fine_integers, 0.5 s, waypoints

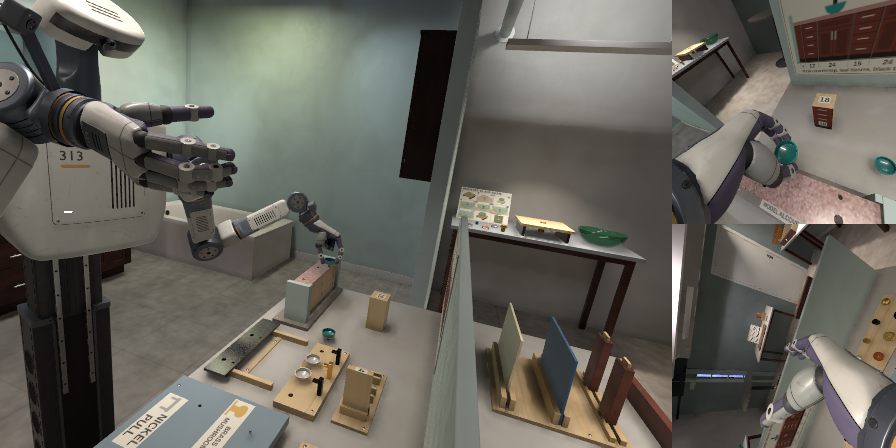R 499 -18 566, 44 89 12, 83 -35 -43, 96, tips 15 -12 123, 21 106 124, 4 106 125, -13 107 122, -28 104 102. L 230 635 178, 29 -17 -94, -54 -84 -1, 32, tips 15 -23 124, 24 -70 125, 6 -71 125, -10 -43 56, -22 -41 51. Base. Camera 878 -285 579, -55 80 -24, 80 59 11
49861,-1770,56578,-14968,-5218,-12697,9600,1494,-1202,12307,2112,10565,12424,394,10634,12532,-1255,10669,12162,-2813,10437,10222,22962,63529,17797,28932,-8512,5030,3238,1484,-2320,12428,2357,-7006,12504,607,-7111,12531,-981,-4287,5574,-2181,-4148,5126,0,0,0

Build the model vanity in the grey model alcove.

49867,-1764,56578,-14975,-5211,-12701,9600,1492,-1200,12307,2113,10562,12425,393,10631,12533,-1256,10666,12164,-2814,10435,10224,16775,65450,16456,28468,-9567,4929,1761,1600,-4035,12030,2262,-6180,12331,555,-6181,12210,-995,-4228,5594,-2121,-4102,5159,1,-7,-1
